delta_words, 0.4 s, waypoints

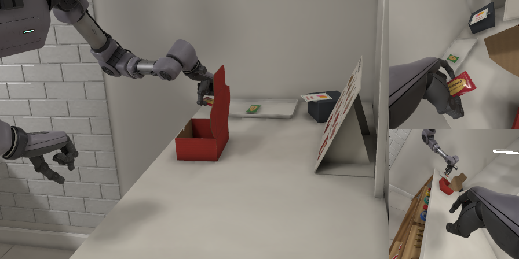R -313 428 987, 32 92 23, 52 -37 77, 13, tips 15 27 124, 22 66 125, 5 44 74, -11 40 66, -27 38 59. L 17 501 1652, 0 100 0, -70 0 -72, 28, tips 15 -17 109, 24 -75 110, 5 -44 66, -12 -42 59, -28 -39 53. Base. Camera 588, -3 34 94, 100 8 0

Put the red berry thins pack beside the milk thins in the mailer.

R right 0 open 1t500500500i500500500m500500500r500500500l500500500 L left 32 up 12 near 148 cw 5 close 15t501495499i500505499m500500501r500500500l500500500 B500500500
